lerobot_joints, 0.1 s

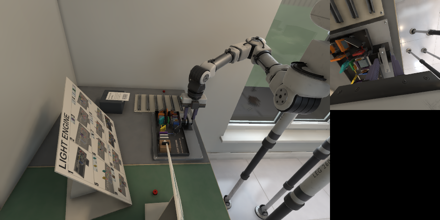R joints 82 100 -97 134 92 -78 126, 575 -95 870, 0 0 -100, -97 -25 0, 33. Torso joints 628. Base. Camera 636 575 1389, 7 -80 -60, -98 -17 10
{"j1.pos": 81.8, "j2.pos": 100.3, "j3.pos": -97.3, "j4.pos": 133.6, "j5.pos": 92.4, "j6.pos": -77.5, "j7.pos": 126.4, "grip.pos": 30, "t1.pos": 628.3, "forward.pos": 0.0, "left.pos": 0.0, "turn_left.pos": 0.0}

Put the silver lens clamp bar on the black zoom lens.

{"j1.pos": 81.7, "j2.pos": 100.1, "j3.pos": -97.6, "j4.pos": 133.6, "j5.pos": 92.1, "j6.pos": -77.3, "j7.pos": 126.4, "grip.pos": 30, "t1.pos": 628.2, "forward.pos": 0.1, "left.pos": -0.2, "turn_left.pos": 0.0}
